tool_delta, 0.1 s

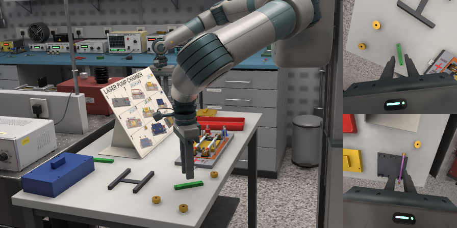R -71 557 2072, 1 100 -1, -93 1 36, 22. L 20 581 1248, 0 100 0, -26 0 97, 34. Base. Camera 633, -2 29 96, 100 5 0

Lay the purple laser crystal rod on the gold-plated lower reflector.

R495507504499499500500 L500500500500500500500 B500500500
